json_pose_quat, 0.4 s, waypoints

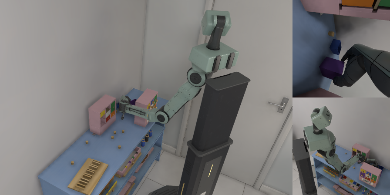R 691 88 77, 23 -83 -50, 96 26 0, 44, tips 20 13 148, 20 99 150, 8 52 89, -13 48 79. Base. Camera -850 931 1375, 69 -44 -57, -49 -87 8
{"arm": {"position": [0.691, 0.088, 0.077], "rotation": [0.396, 0.526, 0.689, -0.302], "gripper": 0.044, "thumb": [0.020, 0.013, 0.148], "index": [0.020, 0.099, 0.150], "middle": [0.008, 0.052, 0.089], "ring": [-0.013, 0.048, 0.079]}, "base": [0.000, 0.000, 0.000]}

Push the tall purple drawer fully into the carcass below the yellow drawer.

{"arm": {"position": [0.691, 0.087, 0.067], "rotation": [0.396, 0.526, 0.690, -0.301], "ring": [-0.013, 0.048, 0.080]}}
